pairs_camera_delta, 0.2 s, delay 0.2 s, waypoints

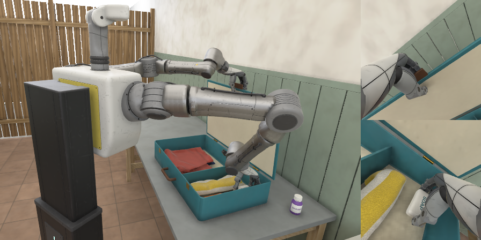R 297 328 1105, -16 94 29, 91 3 41, 76, tips 11 3 134, 25 95 135, 7 96 136, -12 95 132. L 305 -148 1210, 23 88 41, -90 36 -27, 26, tips 15 -29 134, 25 -72 135, 7 -72 135, -11 -72 132. Base. Camera 685, 5 -95 -30

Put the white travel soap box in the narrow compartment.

R: position x=-1 y=+11 z=+3 grip=-15 thumb thumb_x=-1 thumb_y=+19 thumb_z=+0 index index_x=-1 index_y=-11 index_z=+0 middle middle_x=+0 middle_y=-5 middle_z=+0 ring ring_x=+1 ring_y=-3 ring_z=+0 | L: position x=+0 y=+0 z=+0 rotation rx=-0.5 ry=-0.3 rz=+0.6 grip=-1 thumb thumb_x=+0 thumb_y=-1 thumb_z=+0 index index_x=+1 index_y=+1 index_z=+0 middle middle_x=+0 middle_y=+0 middle_z=+0 ring ring_x=+0 ring_y=+0 ring_z=+0 | base forward=+0 left=+0 turn_left=+0.0
